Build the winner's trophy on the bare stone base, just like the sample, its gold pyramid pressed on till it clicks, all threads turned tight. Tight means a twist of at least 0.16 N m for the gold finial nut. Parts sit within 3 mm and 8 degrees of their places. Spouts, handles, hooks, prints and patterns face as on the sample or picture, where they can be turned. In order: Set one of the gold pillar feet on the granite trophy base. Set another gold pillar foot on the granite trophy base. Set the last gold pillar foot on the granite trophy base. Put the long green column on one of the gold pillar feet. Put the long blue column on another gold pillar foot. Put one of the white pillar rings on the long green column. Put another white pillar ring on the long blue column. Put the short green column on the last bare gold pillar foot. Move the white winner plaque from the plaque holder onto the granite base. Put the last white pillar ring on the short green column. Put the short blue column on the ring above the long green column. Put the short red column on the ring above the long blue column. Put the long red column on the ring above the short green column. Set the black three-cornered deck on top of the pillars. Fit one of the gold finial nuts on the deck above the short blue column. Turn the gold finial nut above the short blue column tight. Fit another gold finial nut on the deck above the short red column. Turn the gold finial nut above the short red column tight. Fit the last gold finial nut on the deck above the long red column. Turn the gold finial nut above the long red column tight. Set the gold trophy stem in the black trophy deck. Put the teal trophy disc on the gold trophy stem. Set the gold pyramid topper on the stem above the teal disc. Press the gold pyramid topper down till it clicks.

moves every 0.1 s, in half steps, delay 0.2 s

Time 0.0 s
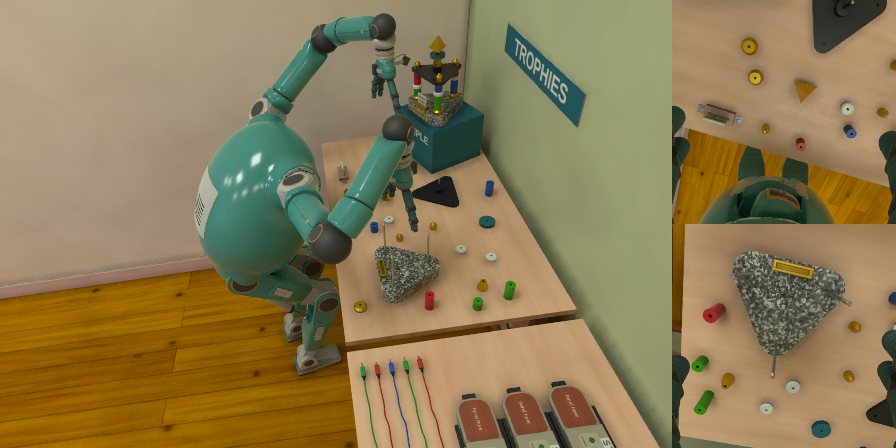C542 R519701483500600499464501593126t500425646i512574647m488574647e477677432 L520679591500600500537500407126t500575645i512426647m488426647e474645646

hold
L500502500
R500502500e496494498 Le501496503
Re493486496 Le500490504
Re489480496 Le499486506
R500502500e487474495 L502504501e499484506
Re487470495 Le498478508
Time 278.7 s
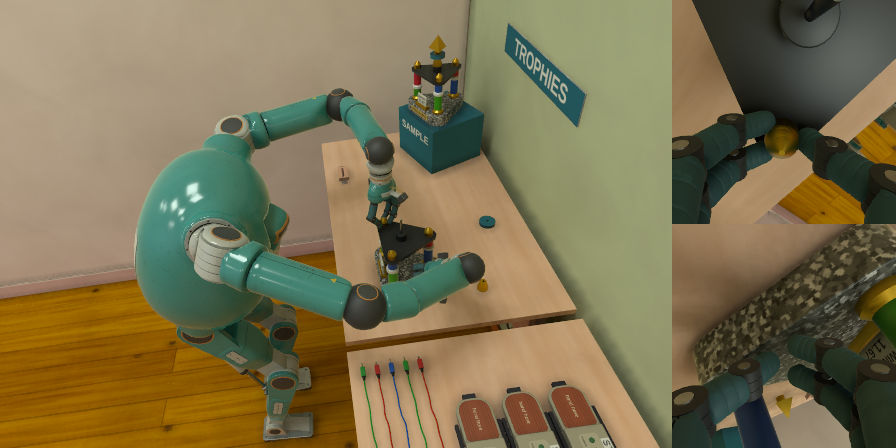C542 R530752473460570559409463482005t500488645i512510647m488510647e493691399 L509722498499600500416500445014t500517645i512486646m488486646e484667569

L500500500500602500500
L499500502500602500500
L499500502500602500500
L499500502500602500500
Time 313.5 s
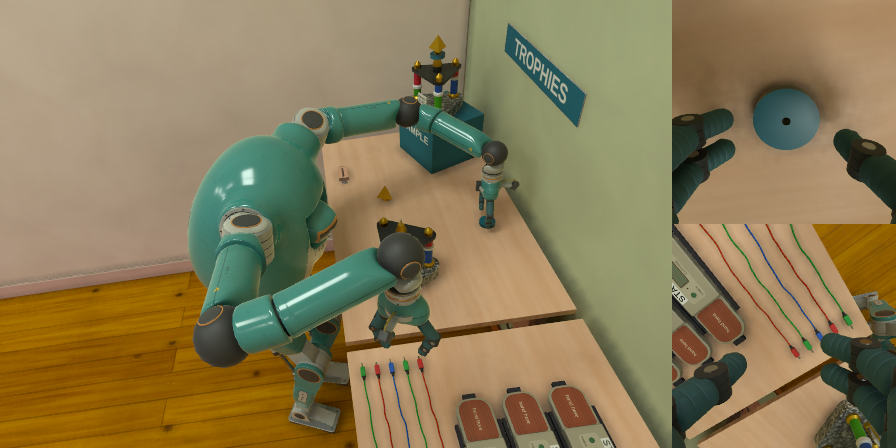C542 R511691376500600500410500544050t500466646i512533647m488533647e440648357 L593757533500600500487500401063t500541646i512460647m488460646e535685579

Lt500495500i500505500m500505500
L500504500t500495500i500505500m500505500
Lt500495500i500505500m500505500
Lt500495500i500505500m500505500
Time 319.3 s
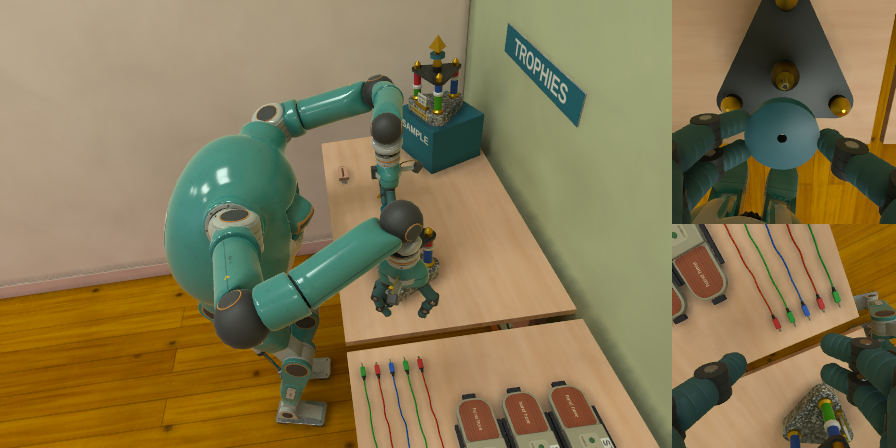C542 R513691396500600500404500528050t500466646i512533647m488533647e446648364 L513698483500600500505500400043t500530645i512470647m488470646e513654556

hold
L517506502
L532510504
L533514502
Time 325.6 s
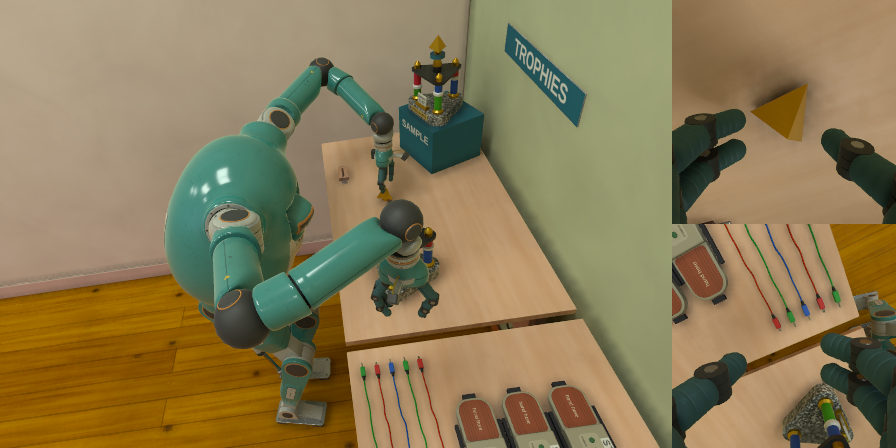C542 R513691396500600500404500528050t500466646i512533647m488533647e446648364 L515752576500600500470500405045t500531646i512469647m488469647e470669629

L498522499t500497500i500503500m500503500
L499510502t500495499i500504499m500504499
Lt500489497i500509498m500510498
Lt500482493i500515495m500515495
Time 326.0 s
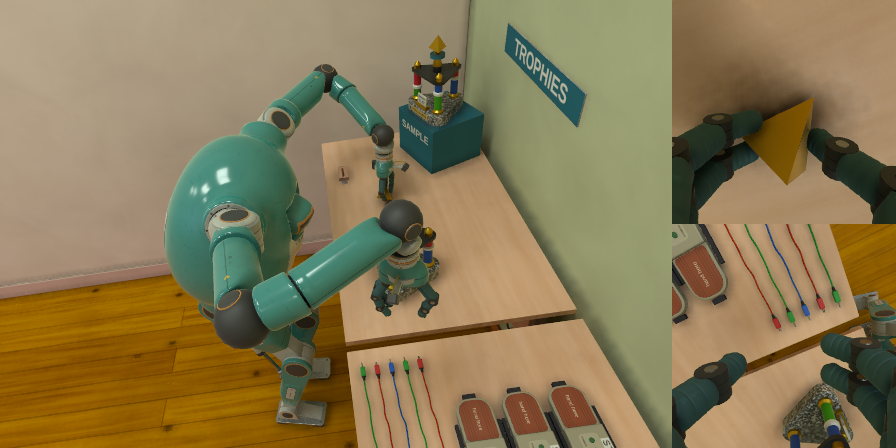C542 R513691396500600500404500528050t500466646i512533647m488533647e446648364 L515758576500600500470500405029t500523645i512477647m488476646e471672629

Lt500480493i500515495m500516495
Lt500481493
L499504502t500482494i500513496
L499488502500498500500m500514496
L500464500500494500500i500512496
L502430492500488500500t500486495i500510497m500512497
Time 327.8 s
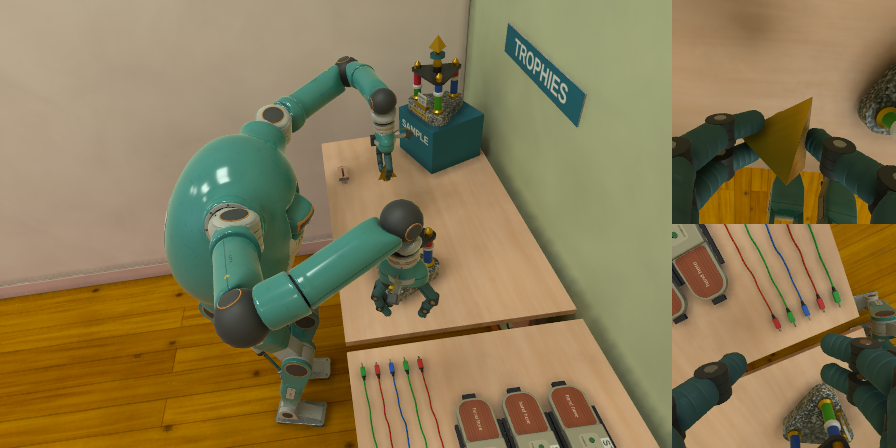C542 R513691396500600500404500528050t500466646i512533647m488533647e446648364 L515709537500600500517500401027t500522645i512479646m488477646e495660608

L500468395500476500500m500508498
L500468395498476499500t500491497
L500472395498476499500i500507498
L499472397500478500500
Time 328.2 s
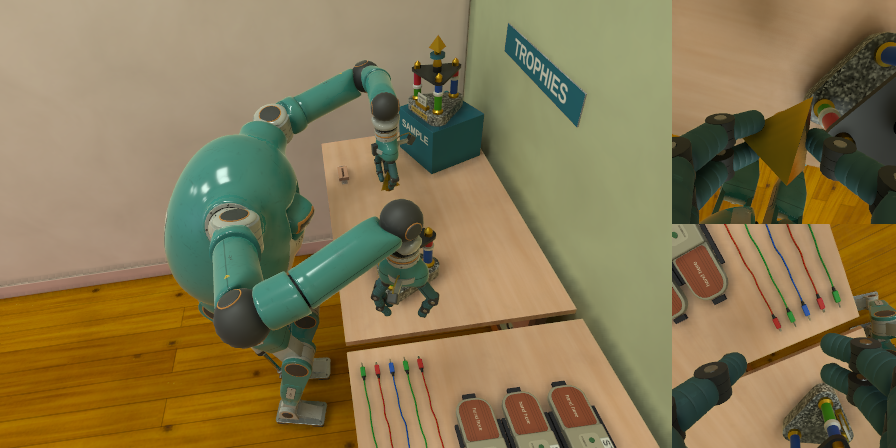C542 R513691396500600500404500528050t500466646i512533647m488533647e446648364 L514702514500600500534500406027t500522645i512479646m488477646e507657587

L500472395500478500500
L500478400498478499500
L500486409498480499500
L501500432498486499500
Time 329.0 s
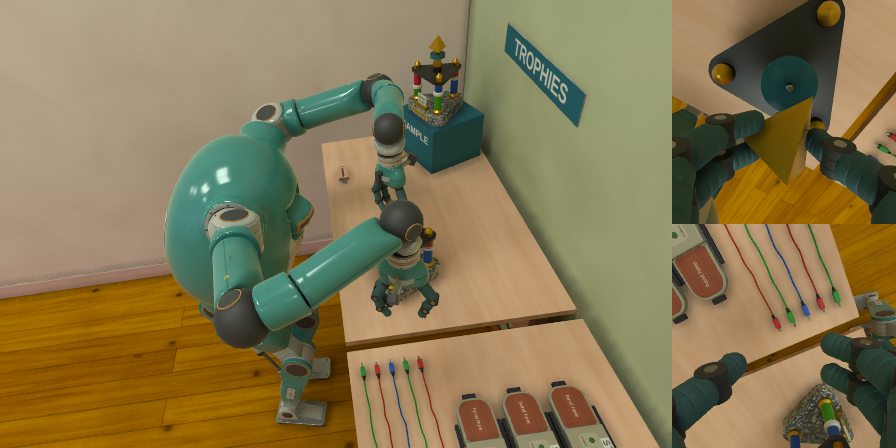C542 R513691396500600500404500528050t500466646i512533647m488533647e446648364 L514696480500600500557500418027t500522645i512479646m488477646e513652554

hold
L513502509
L525508516498498499500
L526512519
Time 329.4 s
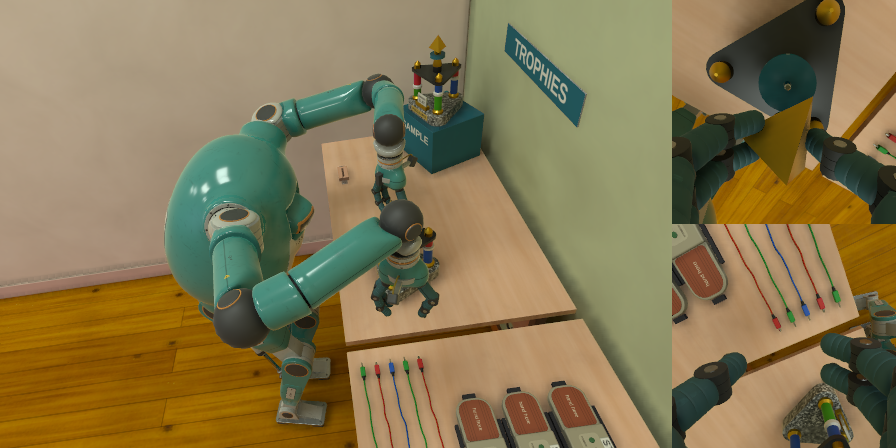C542 R513691396500600500404500528050t500466646i512533647m488533647e446648364 L515697481500600500557500418027t500522645i512479646m488477646e513652554

L519514515500498500500
L512512507
L504512502
L500512500
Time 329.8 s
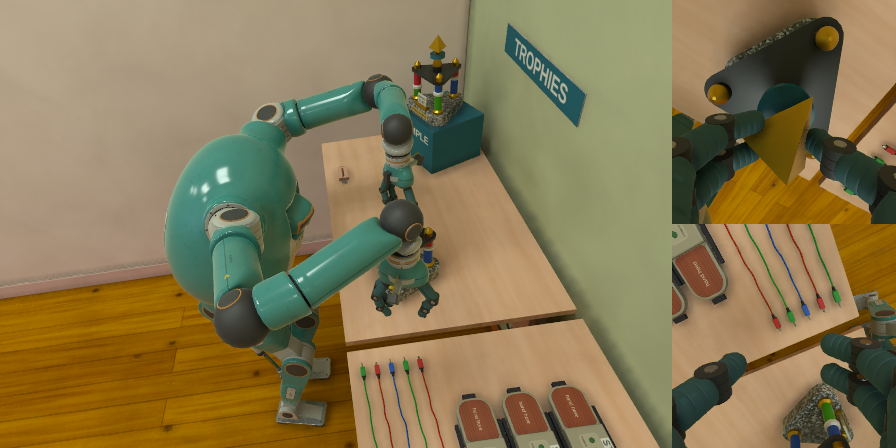C542 R513691396500600500404500528050t500466646i512533647m488533647e446648364 L519700484500600500559500419027t500522645i512479646m488477646e513654557

L500512500
L500514500
L498516499
L498510499
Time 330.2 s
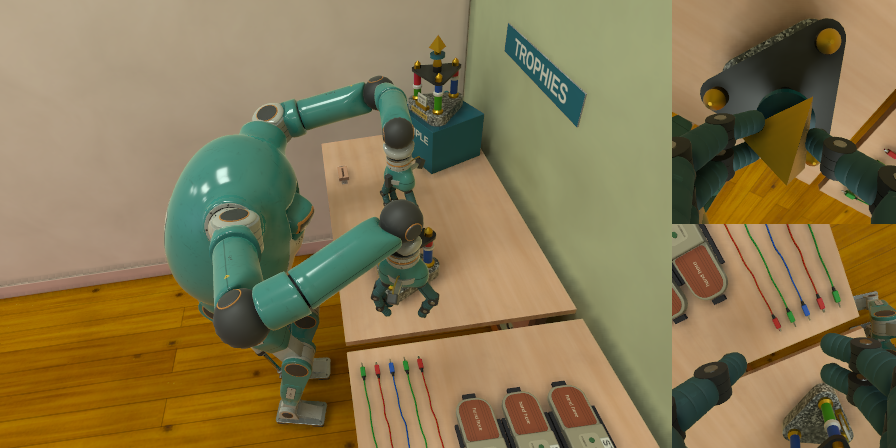C542 R513691396500600500404500528050t500466646i512533647m488533647e446648364 L520703484500600500559500419027t500522645i512479646m488477646e513656558

Lt500490497m500509498
L500506500t500488496i500509497m500510497
Lt500486496i500510497m500512497
L500500500t500486495
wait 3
L500500500
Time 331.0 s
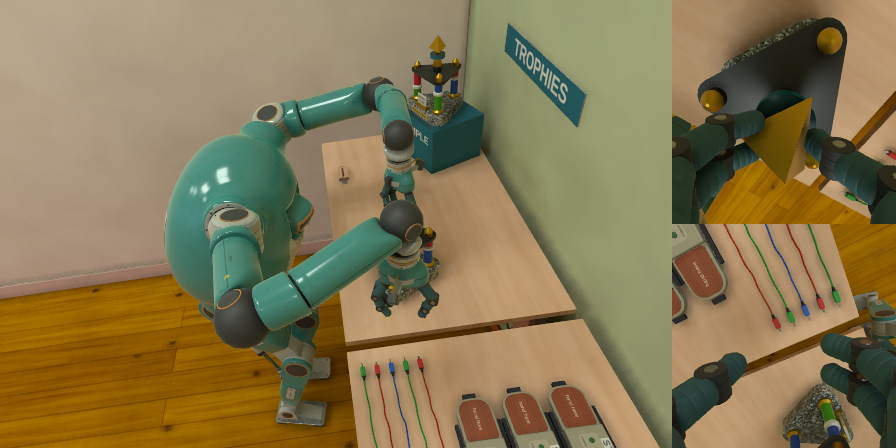C542 R513691396500600500404500528050t500466646i512533647m488533647e446648364 L520703484500600500559500419026t500521645i512479646m488477646e514656558

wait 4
Lt500490496i500507497m500509497
Lt500503500i500496500m500498500
Lt500516501i500484500m500486500
Lt500519501i500482500m500483500
Lt500516501i500482500m500483500
Lt500508500i500492500m500492500
Lm500498500
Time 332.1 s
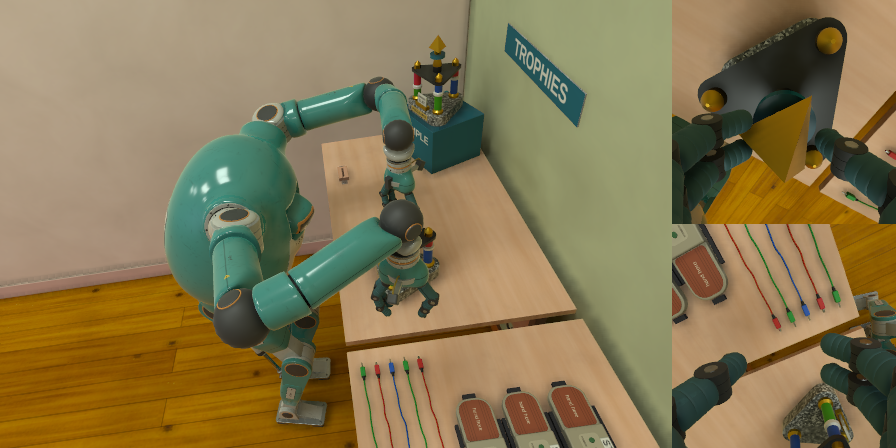C542 R513691396500600500404500528050t500466646i512533647m488533647e446648364 L520703484500600500559500419055t500537646i512465646m488464647e514656558

hold
L500510500
L501526503
L501542503
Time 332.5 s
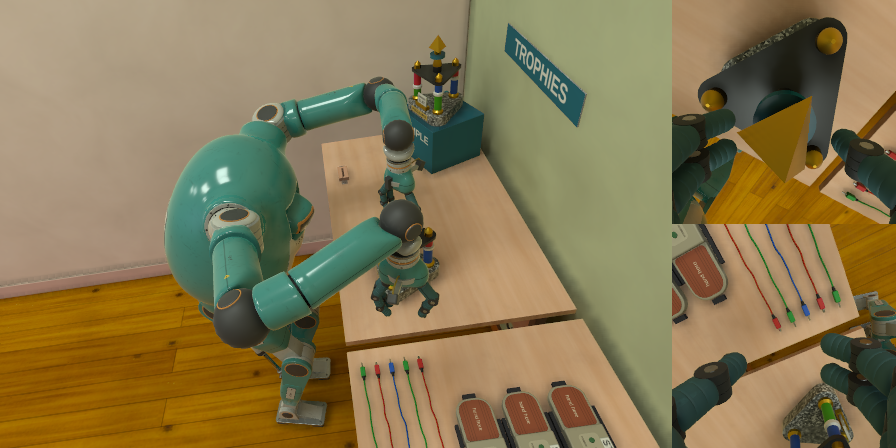C542 R513691396500600500404500528050t500466646i512533647m488533647e446648364 L520703484500600500559500419065t500542646i512459646m488460647e514656558

L500548500
L498544499
L500534500
L500526500
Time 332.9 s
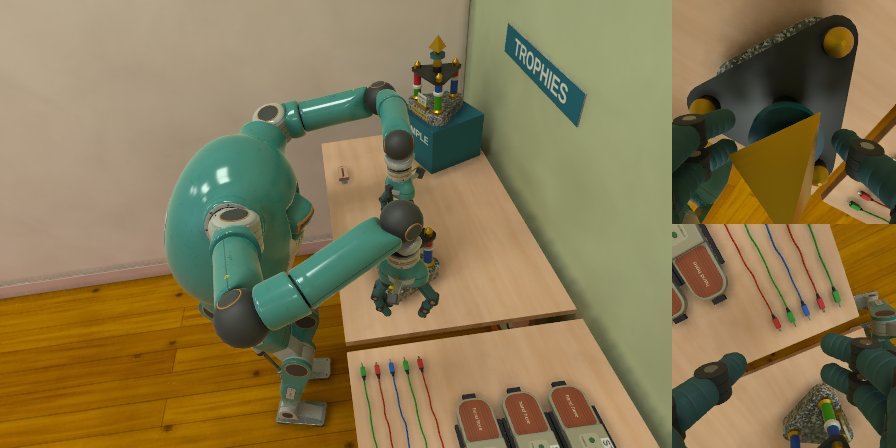C542 R513691396500600500404500528050t500466646i512533647m488533647e446648364 L520712484500600500559500419065t500542646i512459646m488460647e514661558

L500522500
L500518500
L499520502
L499520502
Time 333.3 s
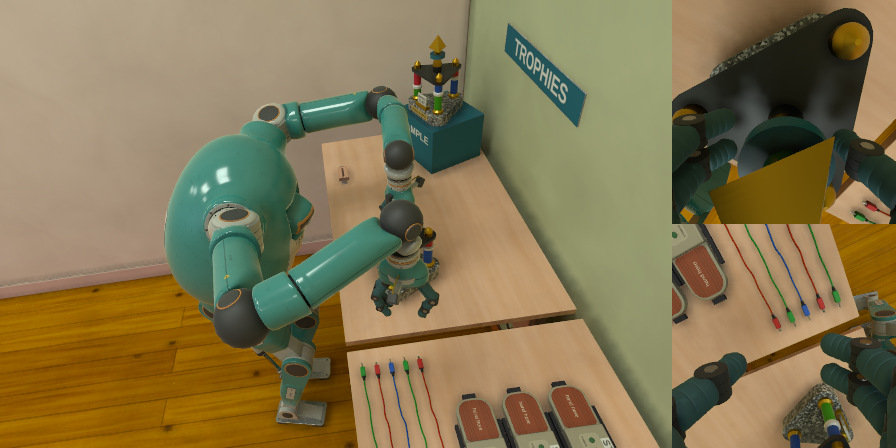C542 R513691396500600500404500528050t500466646i512533647m488533647e446648364 L520717484500600500559499419065t500542646i512459646m488460647e515663559

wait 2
L501520503
hold
L499524502
L499528502
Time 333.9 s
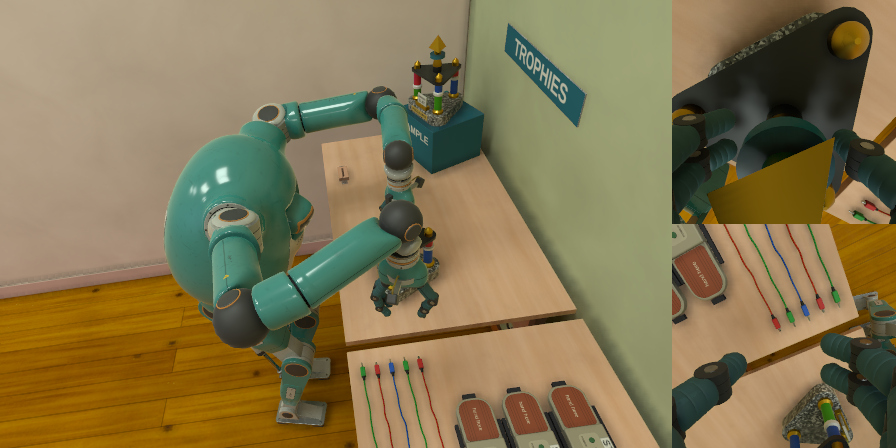C542 R513691396500600500404500528050t500466646i512533647m488533647e446648364 L520717484501600499559499419065t500542646i512459646m488460647e515664559

L501530503
L499532502
hold
L500534504
hold
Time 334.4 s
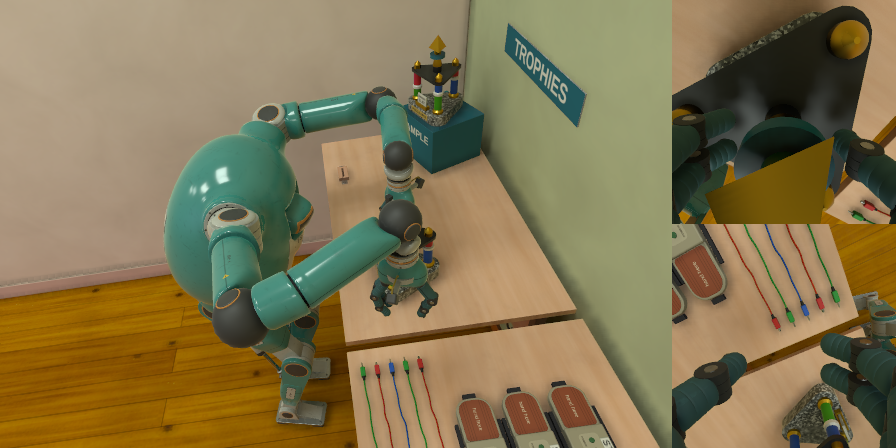C542 R512691396500600500404500528050t500466646i512533647m488533647e446648364 L520717484501600498559498419065t500542646i512459646m488460647e515664559

hold
L500506504t500495500i500505500m500505500
L500478504t500488500i500512500m500512500
L501452503t500488500i500512500m500512500
L501436503t500488500i500512500m500512500
L497450501t500497499i500501500m500502500
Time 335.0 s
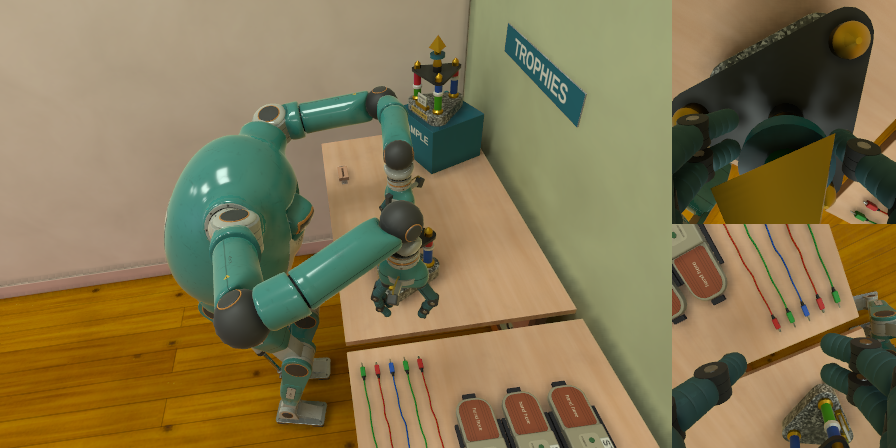C542 R513691396500600500404500528050t500466646i512533647m488533647e446648364 L520714484500600500559500419051t500534646i512466646m488467647e514661558

L499468502t500485495i500507498m500508497
L499486502t500476492i500516496m500517495
L500498500t500479493i500516496
L500498500t500479493m500516496
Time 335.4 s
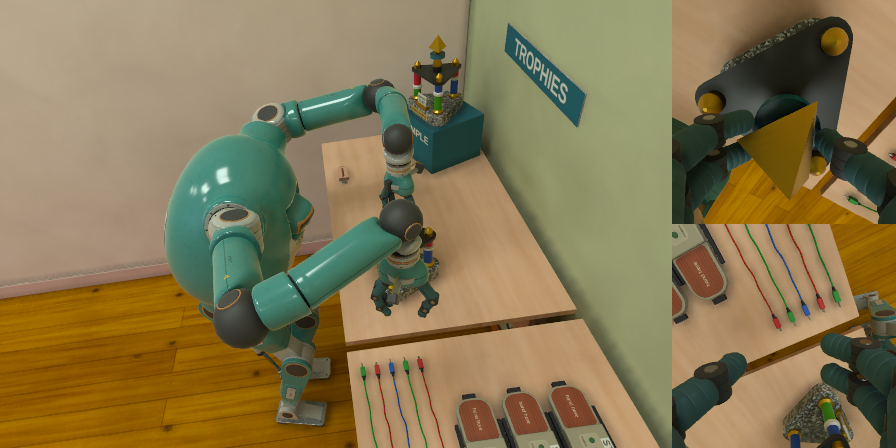C542 R513691396500600500404500528050t500466646i512533647m488533647e446648364 L519705484500600500559500419035t500527644i512475646m488474646e514657558

Lt500478492i500513496m500517495
Lt500478492i500514496m500518495
Lt500477491m500519494
L499496502t500476491i500515496m500520494
L499494502i500515495
Lt500477492i500514496m500518494
Lt500479492i500512496m500517494
Lt500480493m500516495
Lt500481493i500510496m500515495
Lt500486496i500507498m500511497
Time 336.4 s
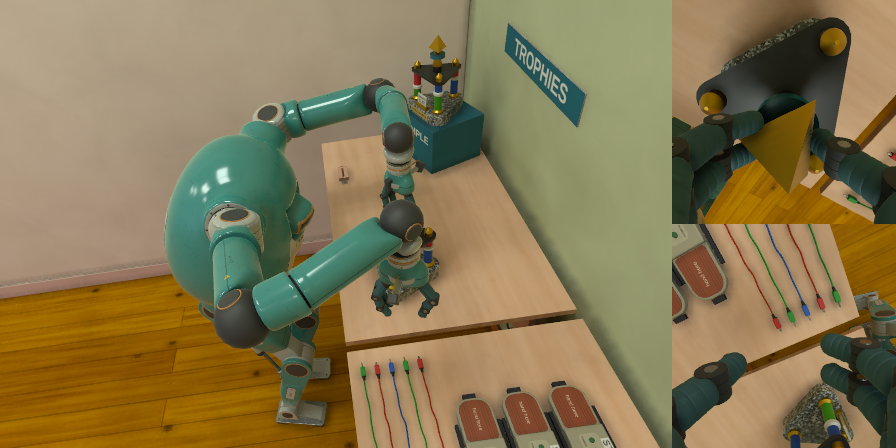C542 R513691396500600500404500528050t500466646i512533647m488533647e446648364 L519705484500600500559500419031t500525645i512478646m488475647e514657558

Lt500495499i500503499m500504499
L500494500t500501500i500499500m500499500
L500494500t500502500i500498500m500498500
L500494500t500503500i500497500m500497500
Lt500503500i500496500m500496500
L500494500t500511500i500487500m500489499
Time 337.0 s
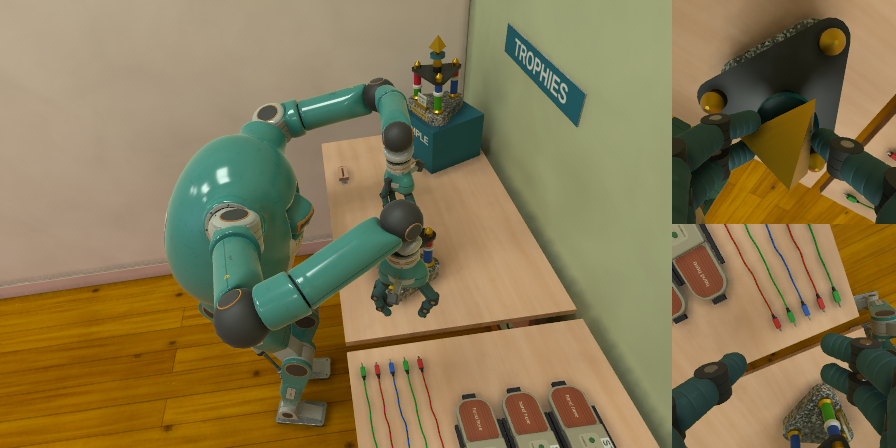C542 R513691396500600500404500528050t500466646i512533647m488533647e446648364 L519704484500600500559500419036t500528645i512476646m488473647e514656558

L500480500t500519500i500479501m500482500
L499460502t500517500i500481501m500484500
L499436511i500488500
L498422524e485444515
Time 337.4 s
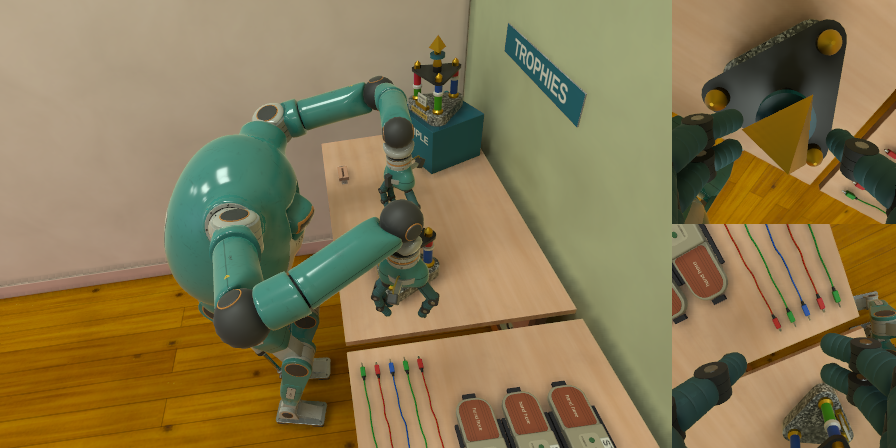C542 R513691396500600500404500528050t500466646i512533647m488533647e446648364 L519699484500600500559500419070t500544646i512458647m488457647e513654558

L493434553e479440546
L491456584e478464582
L490480602
L488492605
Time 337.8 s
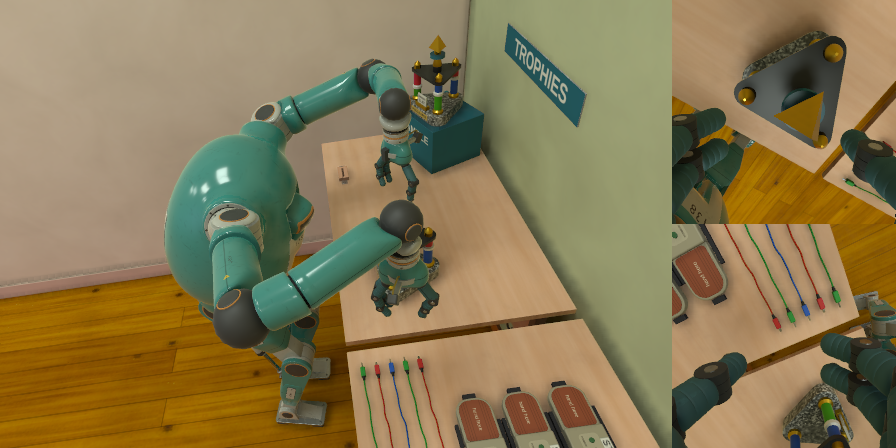C542 R513691396500600500404500528050t500466646i512533647m488533647e446648364 L518685496500600500559499419078t500548645i512453647m488453647e509644568

L488502601
L489502587
L492502569
L494502549
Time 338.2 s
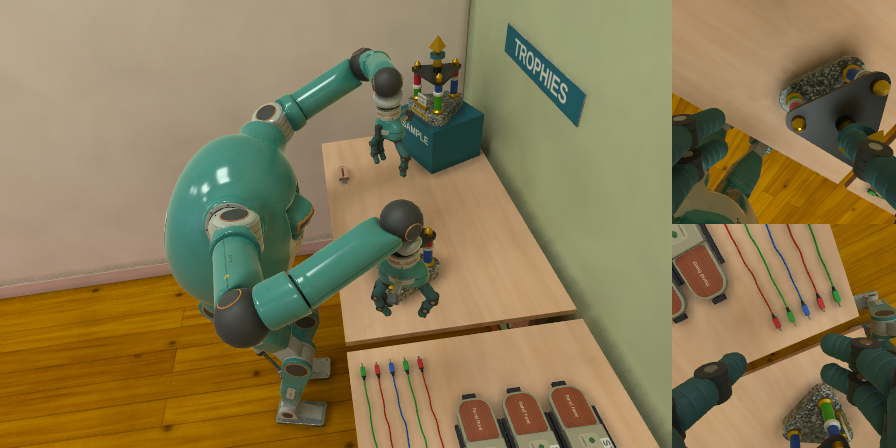C542 R513691396500600500404500528050t500466646i512533647m488533647e446648364 L516684517500600499559499419078t500548645i512453647m488453647e503645589

L498502524
hold
L500500500
hold
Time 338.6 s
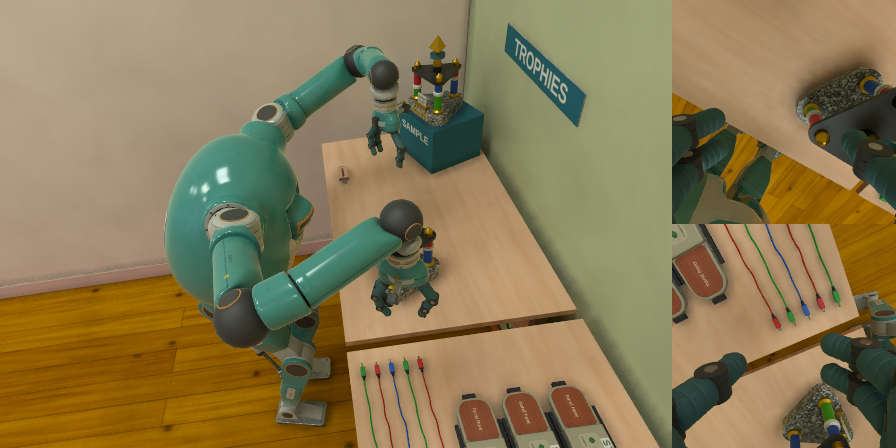C542 R513691396500600500404500528050t500466646i512533647m488533647e446648364 L515685524500600499558499419078t500548645i512453647m488453647e500646595

hold
hold
hold
hold
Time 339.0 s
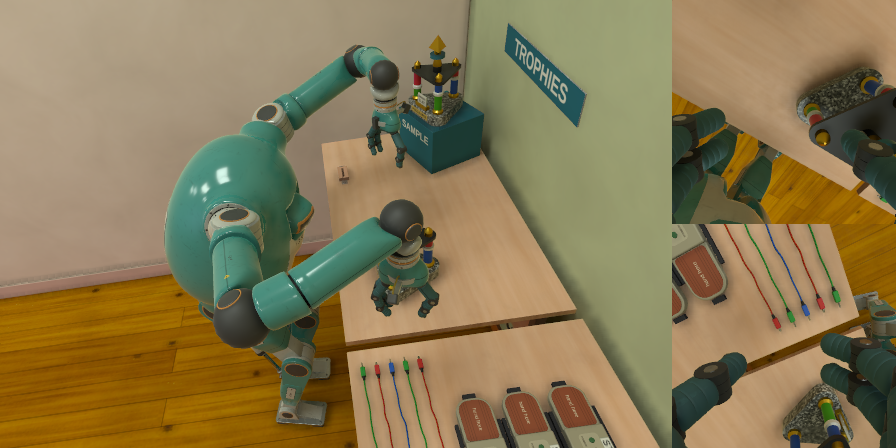C542 R513691396500600500404500528050t500466646i512533647m488533647e446648364 L515685524500600500559500419078t500548645i512453647m488453647e500646595

hold
hold
hold
hold
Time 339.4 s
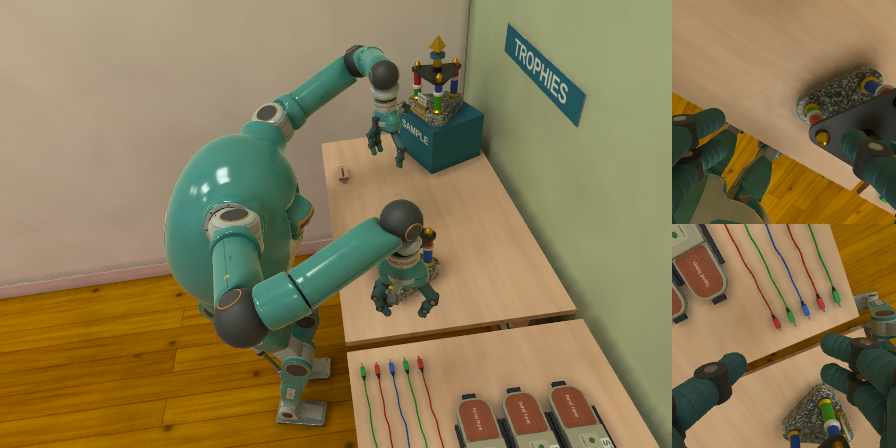C542 R513691396500600500404500528050t500466646i512533647m488533647e446648364 L515685524500600500559500419078t500548645i512453647m488453647e501646595

done
